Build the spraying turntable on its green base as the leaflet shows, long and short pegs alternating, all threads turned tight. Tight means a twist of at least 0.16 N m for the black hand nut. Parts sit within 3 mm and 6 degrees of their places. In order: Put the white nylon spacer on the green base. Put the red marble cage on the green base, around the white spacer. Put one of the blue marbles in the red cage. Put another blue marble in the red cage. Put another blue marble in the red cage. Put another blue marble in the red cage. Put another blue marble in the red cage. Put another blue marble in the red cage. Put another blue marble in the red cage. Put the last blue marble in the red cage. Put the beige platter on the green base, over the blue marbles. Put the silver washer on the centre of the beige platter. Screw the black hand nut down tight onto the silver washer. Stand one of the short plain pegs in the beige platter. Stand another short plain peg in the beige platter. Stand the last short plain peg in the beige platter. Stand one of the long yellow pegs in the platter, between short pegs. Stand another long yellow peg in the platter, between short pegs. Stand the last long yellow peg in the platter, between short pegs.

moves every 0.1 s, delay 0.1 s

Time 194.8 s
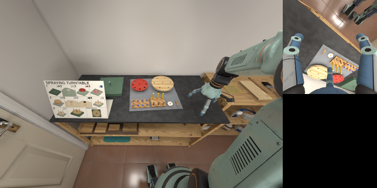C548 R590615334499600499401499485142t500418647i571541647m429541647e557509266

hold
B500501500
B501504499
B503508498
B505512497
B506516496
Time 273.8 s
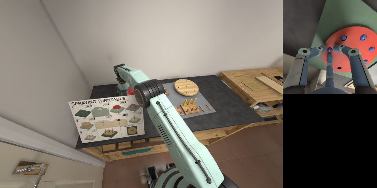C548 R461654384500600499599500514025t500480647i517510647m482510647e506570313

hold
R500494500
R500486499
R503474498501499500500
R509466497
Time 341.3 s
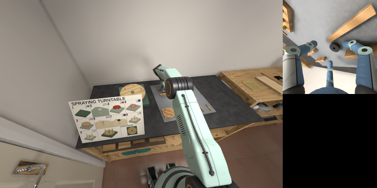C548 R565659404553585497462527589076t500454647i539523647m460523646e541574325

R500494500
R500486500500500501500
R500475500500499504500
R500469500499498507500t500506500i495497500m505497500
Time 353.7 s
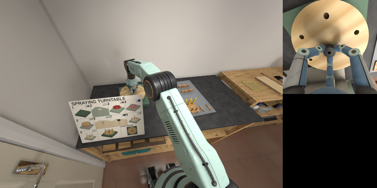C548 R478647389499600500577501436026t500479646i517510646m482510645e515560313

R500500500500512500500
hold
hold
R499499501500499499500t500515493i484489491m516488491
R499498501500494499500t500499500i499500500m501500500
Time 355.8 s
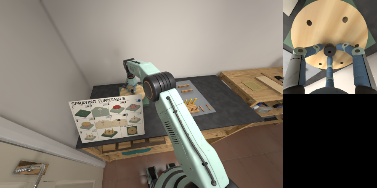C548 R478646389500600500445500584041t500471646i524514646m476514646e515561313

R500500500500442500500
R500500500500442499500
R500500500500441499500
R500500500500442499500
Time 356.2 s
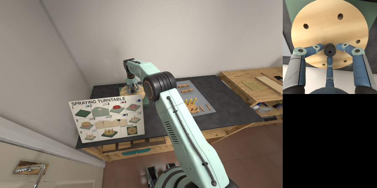C548 R478646389500600500401500510041t500471646i524514646m476514646e515561313

R500500500500442500500
R500500500500442500500
R500500500500441499500
R500500500500442499500
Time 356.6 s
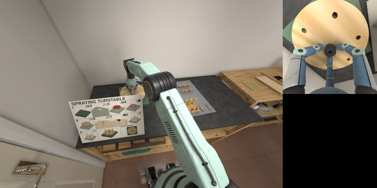C548 R478646389500600500429500429041t500471646i524514646m476514646e515561313

R500500500500442500500
R500500500500446500500t500504500i496498500m504498500
R500500500500463500500
R500500500500483500500t500504500i496498500
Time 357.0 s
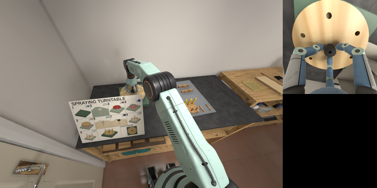C548 R478646389500600500508500400039t500472646i524514647m476514646e515561313

R500500500t500504500i496497500m504498500
R500500500500501500500t500504500i500499500m504498500
Rt500504500m504498500
R500500500500506500500t500504498i493496497m506497497
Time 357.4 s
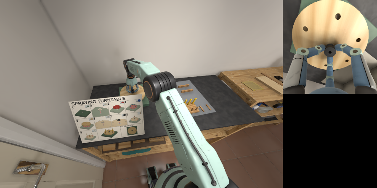C548 R478646389500600500522500403031t500477646i521512647m480511647e515561313

R500500500500526500500t500513494i479488490m518489490
R500500500500548500500t500519490i472485484m524485484
R500500500501557500500t500520490i472485483m525484484
R500500501501559500500t500522488i470484480m527483481
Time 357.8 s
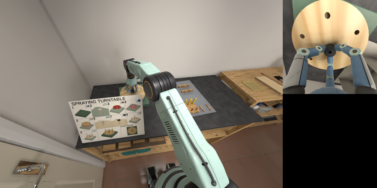C548 R478646389500600500484500401027t500479646i519511646m482511646e515561313

R500499501500559501500t500524486i467482477m530481478
R500499501500560501500t500526485i466482475m531480476
R500499500500559501500m531480477
R500499500500560501500t500525486m530480477
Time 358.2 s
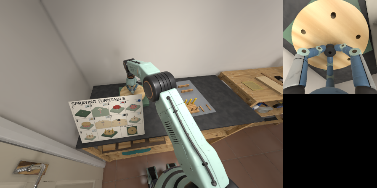C548 R478646389500600500414500450026t500480645i519511646m483511646e515561313

R500499501500560501500
R500499501500559500500
R500499500500560500500
R500499500500560501500
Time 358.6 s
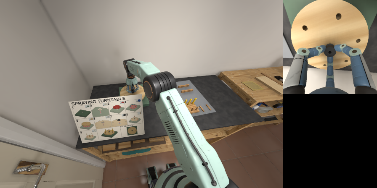C548 R478646389500600500407500536026t500480645i519511646m483511646e515561313

R500499500501559501500
R500499500501560500500
R500499501500559501500
R500499501500559501500
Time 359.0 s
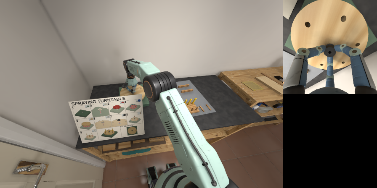C548 R478646389500600500471500596026t500480645i519511646m483511646e515560313

R500499500500560501500
R500499500500560500500
R500499501500559500500
R500498501501558501500i467481476m530479476
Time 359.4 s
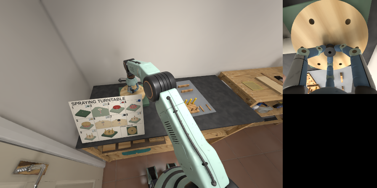C548 R478647389500600499557500582026t500480645i518511646m483511646e515561313

R500498500501560501500
R500499500500559500500
R500498500500560500500
R500498500501559500500
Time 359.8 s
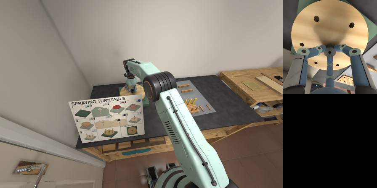C548 R478647389500600500600500507026t500479645i518511646m482510646e515561313

R500498500501558501500
R500498501500555501500
R500498501500535500500
R499498500500512500500
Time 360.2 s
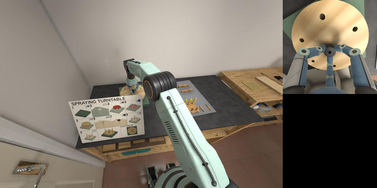C548 R478647389500600500569500428026t500480645i518511646m482511646e515560313

hold
hold
R500499501500498500500t500520490i474485484m524483484
R500499501500492500500t500507497i491494496m509494496
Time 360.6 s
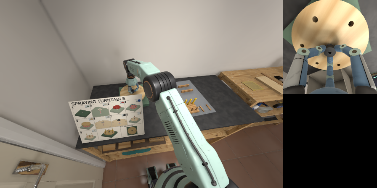C548 R478647389500600500561500421026t500480645i518511646m482511646e515561313

R500499500500473500500t500499500i501500500m499500500
R499500500500452499500t500497500i503501500m498502500
R499500500500442499500t500496500i504502500m498503500
R500500500500442500500
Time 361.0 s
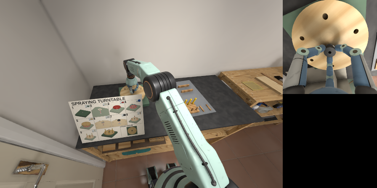C548 R478646389500600500587500451031t500477646i520513646m479511646e515561313

R501500500500441500500
R501500500500441500500m500500499
R500500500500441499500t500499500i501500500m498500500
R500500500500441499500t500498500i501500500
